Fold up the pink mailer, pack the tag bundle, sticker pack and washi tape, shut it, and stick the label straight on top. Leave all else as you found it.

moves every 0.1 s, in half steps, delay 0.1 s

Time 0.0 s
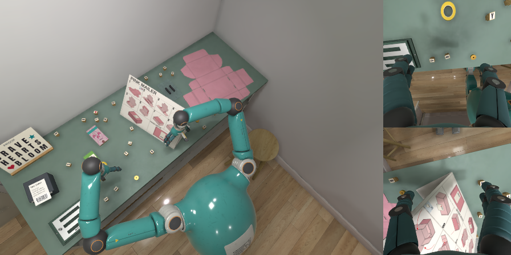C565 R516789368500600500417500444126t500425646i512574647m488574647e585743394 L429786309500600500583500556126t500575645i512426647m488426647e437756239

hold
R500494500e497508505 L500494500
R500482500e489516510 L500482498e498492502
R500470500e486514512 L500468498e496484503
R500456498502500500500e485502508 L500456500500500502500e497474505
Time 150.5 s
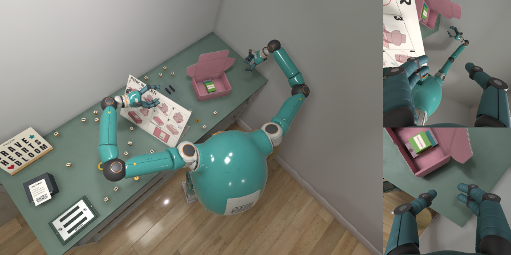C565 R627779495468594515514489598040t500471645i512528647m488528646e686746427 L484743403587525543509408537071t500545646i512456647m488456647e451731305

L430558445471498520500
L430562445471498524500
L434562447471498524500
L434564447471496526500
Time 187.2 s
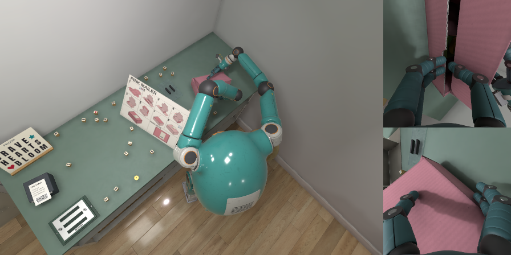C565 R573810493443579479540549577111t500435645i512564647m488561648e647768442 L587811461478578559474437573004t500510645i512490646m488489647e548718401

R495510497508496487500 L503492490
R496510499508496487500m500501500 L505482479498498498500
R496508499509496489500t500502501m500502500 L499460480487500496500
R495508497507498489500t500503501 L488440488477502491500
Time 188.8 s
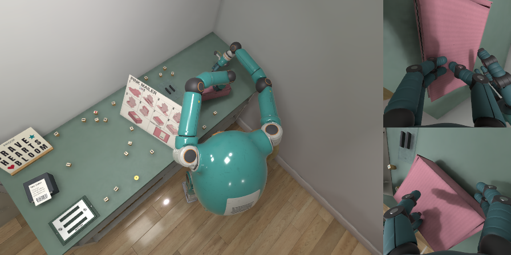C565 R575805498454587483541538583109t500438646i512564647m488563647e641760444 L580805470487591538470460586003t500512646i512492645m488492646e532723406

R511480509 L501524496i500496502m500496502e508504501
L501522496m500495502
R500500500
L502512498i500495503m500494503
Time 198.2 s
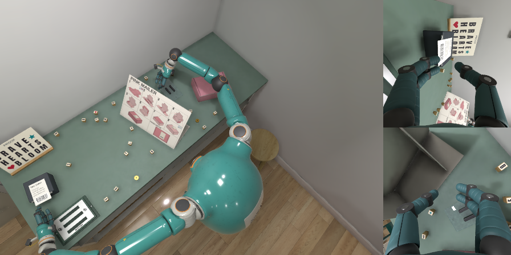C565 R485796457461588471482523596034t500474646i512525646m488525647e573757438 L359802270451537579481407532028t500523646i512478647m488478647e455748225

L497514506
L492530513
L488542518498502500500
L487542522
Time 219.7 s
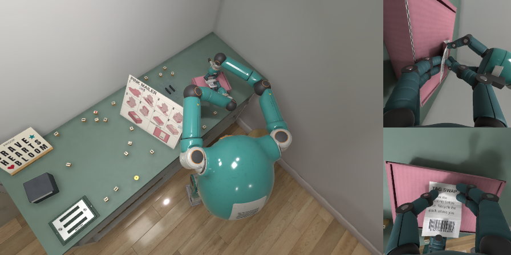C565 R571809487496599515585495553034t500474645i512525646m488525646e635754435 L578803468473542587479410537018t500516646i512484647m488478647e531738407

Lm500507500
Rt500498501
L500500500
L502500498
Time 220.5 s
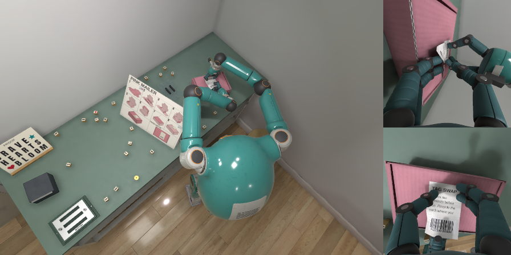C565 R572809487496599515585495553034t500474645i512525646m488525646e635754435 L579803467473542587479410537015t500516646i512483648m488484647e531738407

Rm500499500 L503502492
Li500502499
L501500496i500502498
Rt500498501 Li500501499
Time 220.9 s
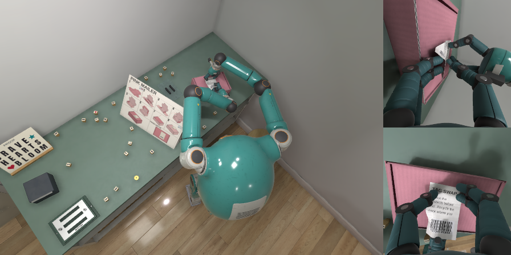C565 R572809487496599515585495553034t500473646i512525646m488525646e635754435 L579803465473542587479410537014t500516646i512485647m488485647e532739407

L500500502
hold
Rm500501500
R500508502502496498500 L502502502
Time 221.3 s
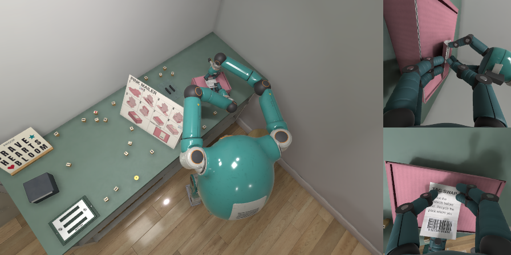C565 R572809487496599515585495553034t500473646i512525646m488525646e635754435 L579803465473542587479410537014t500516646i512486646m488485647e532739407

R501508504502494498500 L503500504
R499508506500492500500 L503500504
R499508506500492500500t500499501 L503500504
R499508504500494498500 L503502504
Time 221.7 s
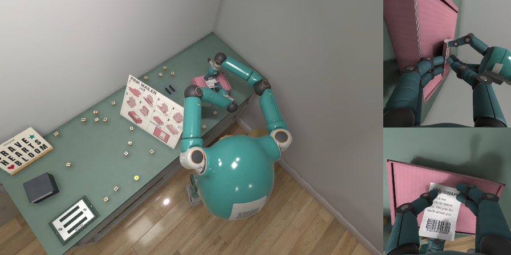C565 R571809488495599515582496557035t500473646i512525646m488525646e635755435 L580803465473542587479410537014t500516646i512486646m488485647e532739407

hold
hold
R501508504502500498500t500499500 L500500502
hold
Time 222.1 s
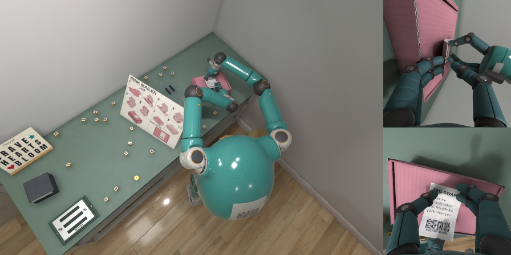C565 R571809488495599514581496559035t500473646i512525646m488525646e634755435 L580803466473542587479410537014t500516646i512486646m488485647e533739407

hold
R502508502 L503500492
L505498481
L505498479
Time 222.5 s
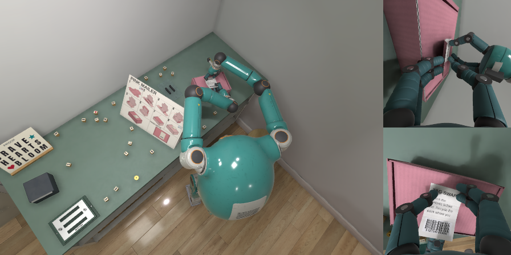C565 R571809488495599515581495559035t500473646i512525646m488525646e634754435 L581803464473542587479410538014t500516646i512486646m488485647e533739407

L505498479
L505498479
L505498479
Rt500500501 L505500489
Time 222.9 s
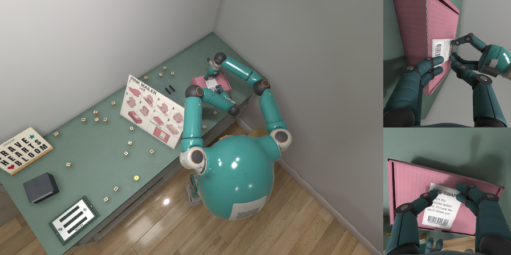C565 R571809488495599515581495559035t500473646i512525646m488525646e634755435 L582802459473542587479410537014t500516646i512486646m488485647e534738407

hold
hold
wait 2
Rt500500499
R502502502t500505499i500495500m500495500 L497492496498500500500
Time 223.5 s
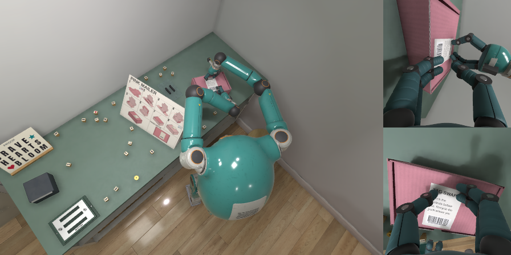C565 R571809488495599515581495559035t500474646i512525646m488525646e634754435 L582802459473542587479410537014t500516646i512486646m488485647e534739407

R504490497501502496500t500505500 L497476490494500501500e493474495
R508482485501504496500 L480468485488500500500e473462492
R513486462t500502500 L453468478483500496500e438456486
R513500460t500505498i500496499m500496499 L426474476479500497500
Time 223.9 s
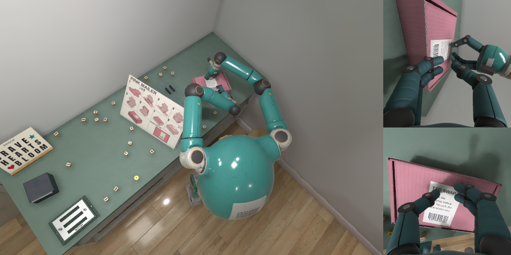C565 R572807487497599515582493557026t500478646i512521646m488521646e635753435 L580798457473546585479412542014t500516646i512486646m488485647e531734406

R505508481t500501500i500500501m500499500 L412474476477500497500
R499522496i500501500 L404480475473502498500t500508500i500491501m500492500
R498520500t500498501 L402478477473502498500t500516500i500483501m500484500e392462448
R500506498 L416480479479500497500t500523500i500476501m500477500
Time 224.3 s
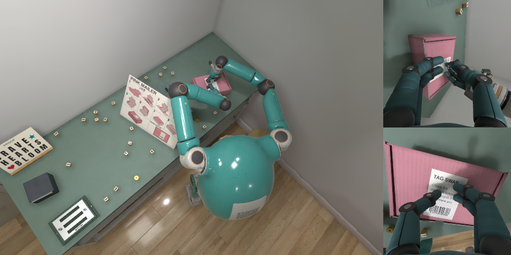C565 R574809482497599516582493557023t500480645i512520647m488519646e641754436 L562793451475561575478421557017t500518646i512484646m488483647e509726400

R502488498 L437484482484500498500t500526500i500473500m500473500
R506482483 L460494489488500500500m500481499
R513486462 Li500489499m500489499
R513500460 L498500500
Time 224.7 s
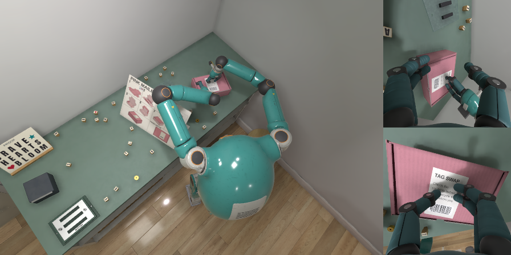C565 R574807480497599516582493557024t500479645i512520646m488520646e642754436 L547790447477570567477429567073t500546646i512456647m488456647e493721390

R507510479e516500502
R501518496e504502501
R498520500
R500506500 L500498500
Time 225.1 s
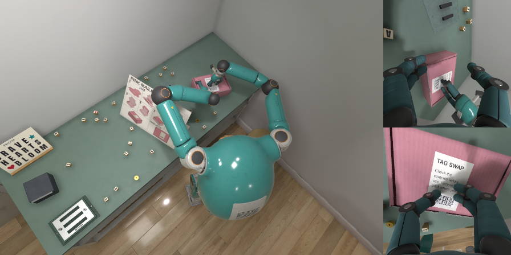C565 R576809475497599516582493557024t500479645i512520646m488520646e646754436 L547790447476571567477429567080t500549646i512452647m488452647e493721390

R502488498
R506480483
R511484462
R513500460
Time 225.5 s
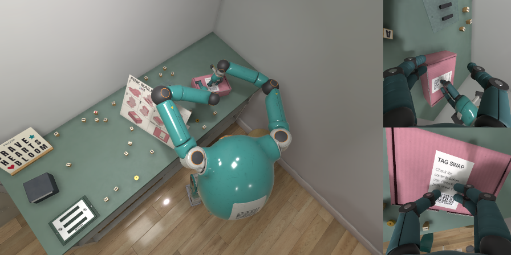C565 R576807473497599515582493557024t500479645i512520646m488520646e647753436 L547790447476571567477429567080t500549646i512452647m488452647e493721390

R507512479
R501520496
R498520500
hold
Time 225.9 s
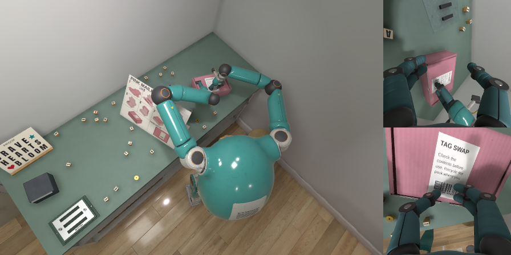C565 R578809468497599516582493557024t500479645i512520646m488520646e651754436 L547790447476571567477429567080t500549646i512452647m488452647e493721390

R500492500
R500478502
R500466502
R519462507t500491500i500508500m500509500
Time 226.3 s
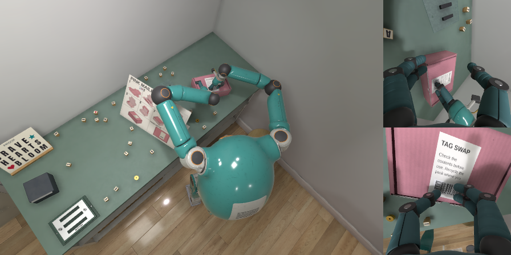C565 R578808468497599515582493557024t500479645i512520646m488520646e651754436 L547790447476571567477429567080t500549646i512452647m488452647e493721390

R551458517t500483500i500517500m500518500e544472494
R576456526t500476500i500524500m500524500
R583454529t500479500i500521500m500521500
R583456529
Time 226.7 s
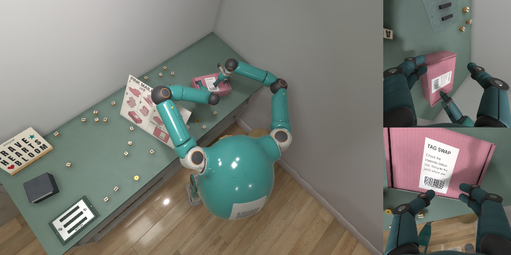C565 R587798471497599516582493557054t500464646i512535647m488535647e659748435 L547789447476570567477429567080t500549646i512452647m488452647e493721390

R579454527
R579456527
R579456529
R570462525e540478482
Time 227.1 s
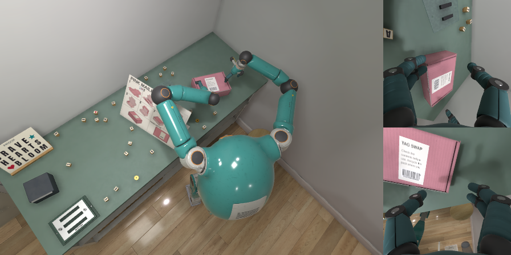C565 R605788478497599516582493557080t500451646i512548647m488547647e671744432 L547790447476571567477429567080t500549646i512452647m488452647e493721390

R553470517
R532480512
R513492506
hold
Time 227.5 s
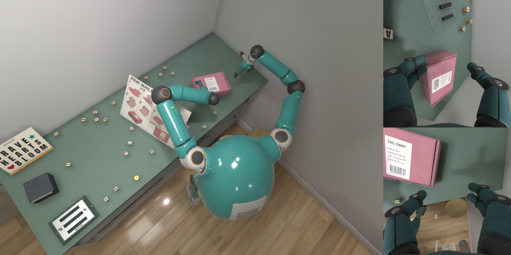C565 R617782482497599515582494557080t500450646i512548646m488548647e678741429 L547790447476571567477429567080t500549646i512452647m488452647e493721390

hold
hold
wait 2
R498502498
hold
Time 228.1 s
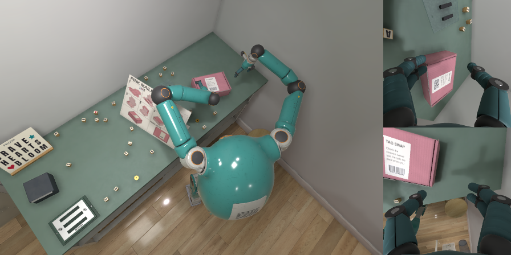C565 R618782482497599515582493557080t500450646i512548646m488548647e678741429 L547790447476571567477429567080t500549646i512452647m488452647e493721390

hold
hold
hold
hold
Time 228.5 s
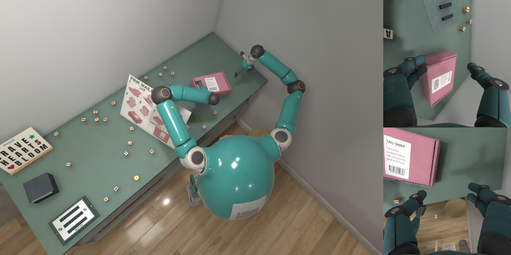C565 R617782482497599515582493557080t500450646i512548646m488548647e678741429 L547790447476571567477429567080t500549646i512452647m488452647e493721390

hold
hold
hold
hold
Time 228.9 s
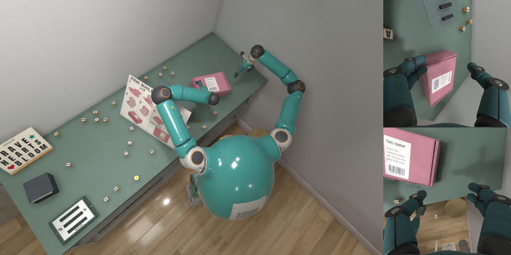C565 R617782482497599515582493557080t500450646i512548646m488548647e678741429 L547790447476571567477429567080t500549646i512452647m488452647e493721390

done
